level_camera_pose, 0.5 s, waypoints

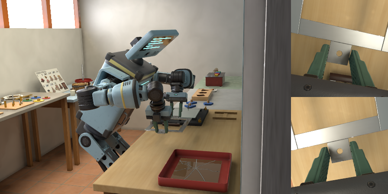R 58 445 1461, 12 94 32, 95 -1 -32, 36. L 148 445 1736, -10 94 -32, -95 1 32, 36. Base. Camera 533, -1 19 98, 100 4 0
R514611615512594532595499468036 L537611684490594468405501532036 B500500500

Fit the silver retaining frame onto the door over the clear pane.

R524611661512594533595499469000 L545611730489594467405500531000
